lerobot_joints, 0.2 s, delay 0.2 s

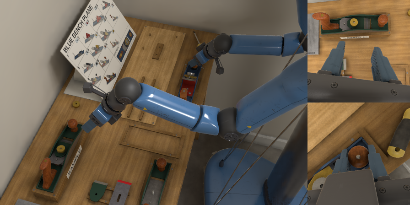R joints 6 -28 111 -22 -58 44, 344 -318 50, 40 -37 -84, -68 -73 0, 35. L joints -5 25 90 0 -80 159, 695 161 253, 57 -5 -82, -38 -90 -21, 50. Torso joints 845. Base. Camera 455 839 1269, 4 -60 -80, -100 -6 0
{"right_j1.pos": 6.5, "right_j2.pos": -27.8, "right_j3.pos": 111.2, "right_j4.pos": -22.4, "right_j5.pos": -57.6, "right_j6.pos": 44.0, "right_grip.pos": 37, "left_j1.pos": -5.0, "left_j2.pos": 24.9, "left_j3.pos": 90.2, "left_j4.pos": 0.1, "left_j5.pos": -80.2, "left_j6.pos": 158.6, "left_grip.pos": 53, "t1.pos": 845.0, "forward.pos": 0.0, "left.pos": 0.0, "turn_left.pos": 0.0}

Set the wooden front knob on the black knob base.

{"right_j1.pos": 6.5, "right_j2.pos": -27.7, "right_j3.pos": 110.7, "right_j4.pos": -22.4, "right_j5.pos": -57.3, "right_j6.pos": 44.1, "right_grip.pos": 51, "left_j1.pos": -5.0, "left_j2.pos": 24.9, "left_j3.pos": 90.2, "left_j4.pos": 0.1, "left_j5.pos": -80.2, "left_j6.pos": 158.6, "left_grip.pos": 53, "t1.pos": 845.0, "forward.pos": -0.1, "left.pos": 0.1, "turn_left.pos": 0.0}
